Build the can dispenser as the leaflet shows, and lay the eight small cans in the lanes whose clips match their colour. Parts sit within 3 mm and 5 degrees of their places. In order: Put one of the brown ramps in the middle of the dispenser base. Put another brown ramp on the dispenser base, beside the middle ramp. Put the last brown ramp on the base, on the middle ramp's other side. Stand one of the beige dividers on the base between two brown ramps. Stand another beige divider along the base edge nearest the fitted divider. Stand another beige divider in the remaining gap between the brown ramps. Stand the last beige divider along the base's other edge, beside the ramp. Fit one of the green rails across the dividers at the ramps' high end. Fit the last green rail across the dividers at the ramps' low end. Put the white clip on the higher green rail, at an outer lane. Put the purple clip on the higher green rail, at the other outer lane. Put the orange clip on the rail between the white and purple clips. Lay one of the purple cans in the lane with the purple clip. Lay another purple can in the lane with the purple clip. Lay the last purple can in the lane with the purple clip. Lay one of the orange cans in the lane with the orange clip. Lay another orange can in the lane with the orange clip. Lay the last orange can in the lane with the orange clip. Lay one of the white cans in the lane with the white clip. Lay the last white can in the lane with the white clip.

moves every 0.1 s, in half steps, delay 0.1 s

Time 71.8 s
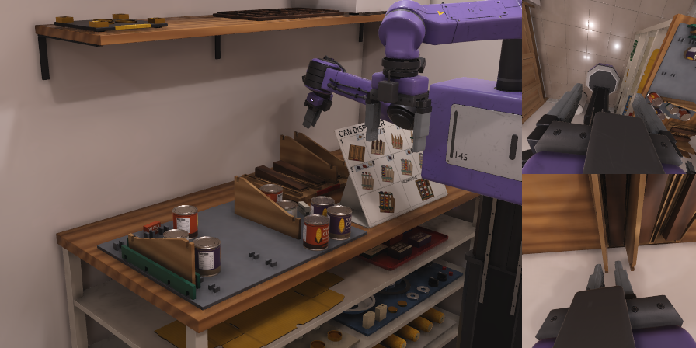C518 R542632797472592528440506420023e544573701 L565578539500600500429500571094e648524550

R460476367511428473500
R460494367510424471500
R462502373510422471500e463472393
R464504382508422472500e468488399
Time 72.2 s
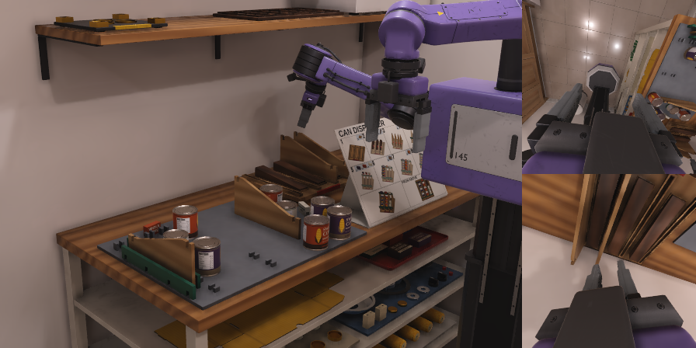C518 R535627775476594524479520404031e536561683 L565578538500600500429500571094e648524550

R465504386507420474500
R465504389505420475500
R467504392505420475500
R469502393506420476500e491502408
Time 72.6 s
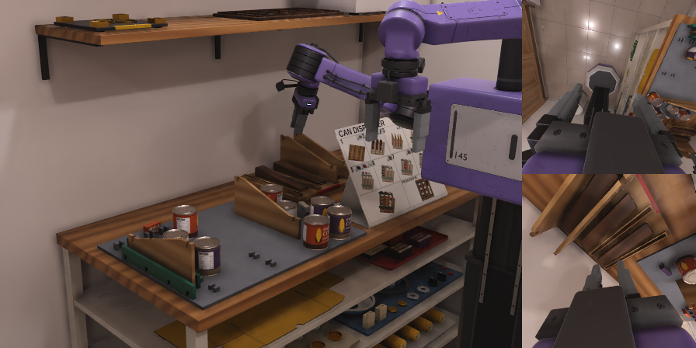C518 R529627756481596519528524407031e531559665 L565578539500600500429500571094e648524550

R468502396505420478500e496504407
R468502396503420479500e500508409
R470502398502420480500e505508415
R468502396502418480500
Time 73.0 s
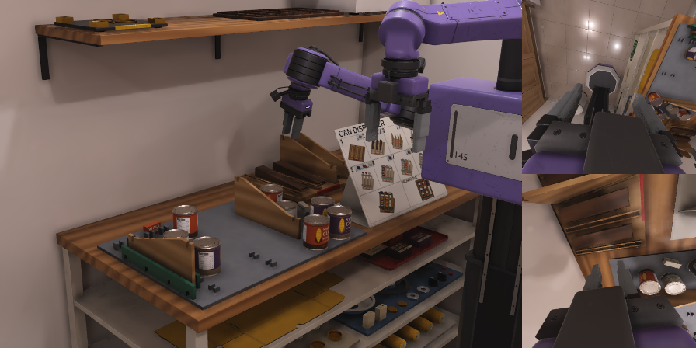C518 R523628738485598515570521432031e530559649 L565578539500600500429500571094e648524550

R468500396500418482500
R469500393500418482500e520506415
R469500393499418483500e525506417
R467502389497418484500e529508419
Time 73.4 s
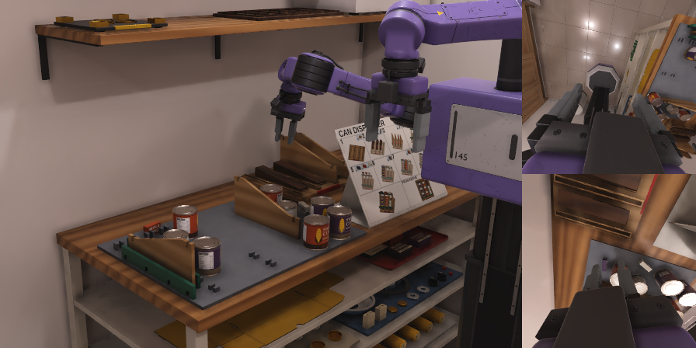C518 R518627720490599510596512473031e532560633 L565578539500600500429500571094e648524550

R465502386496418485500e534504422
R464500382497418487500e540502423
R462500376495418488500e545500423
R458498368494418490500e551500424
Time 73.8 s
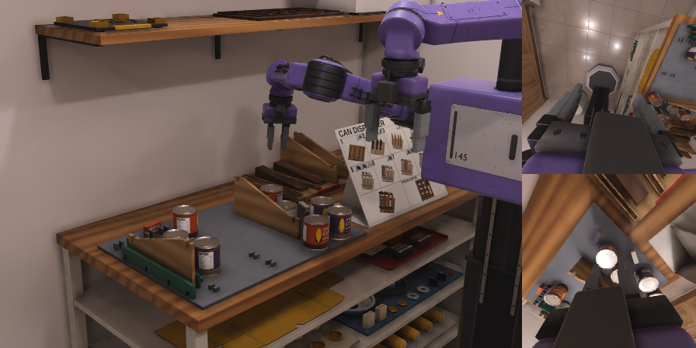C518 R512627700495600505598504522031e538561619 L565578539500600500429500571094e648524550

R457500364494422490500e555498431
R460504374494436492500e549498443
R467512395495452494500e541500455
R477522428495468497500e524506472
